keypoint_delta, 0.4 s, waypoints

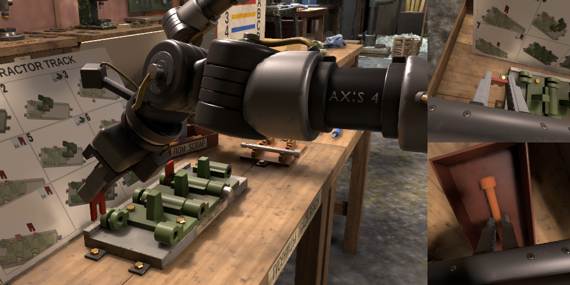R -87 361 1057, 0 100 0, -66 0 75, 11. L -153 245 534, -60 74 30, 45 0 89, 25. Base. Camera 380, 0 33 95, 100 0 0

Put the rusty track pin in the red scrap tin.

R500500500517500482484500519 L500500500493500486506500513 B500500500
